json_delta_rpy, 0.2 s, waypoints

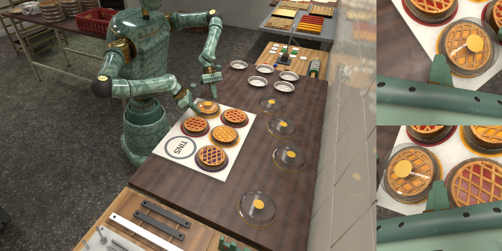R 534 -243 54, 59 28 -76, 42 -91 0, 0. L 561 -84 55, 46 -46 -76, -71 -71 0, 0. Base. Camera 905 -1116 790, -33 68 -66, 90 44 0

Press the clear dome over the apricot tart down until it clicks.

{"right": {"position": {"x": 0.0, "y": 0.0, "z": -0.6}, "rotation": {"roll": -0.1, "pitch": 0.2, "yaw": 0.2}}, "left": {"position": {"x": -0.5, "y": -0.6, "z": -0.6}, "rotation": {"roll": -0.1, "pitch": 0.1, "yaw": 0.4}}, "base": {"forward": -0.4, "left": 0.0, "turn_left": 0.0}}
